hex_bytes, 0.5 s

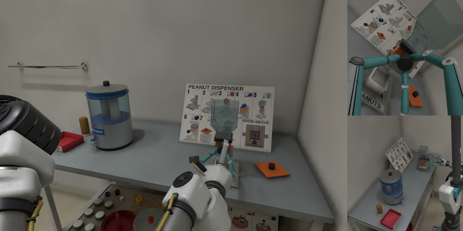R 153 348 600, 32 0 95, 91 -26 -31, 22, tips 0 -18 198, 15 8 199, -15 9 199. Base. Camera 480, -1 35 94, 100 3 0

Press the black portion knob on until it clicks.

7EE7F687A800800800F50800800800800800800800800800800800800
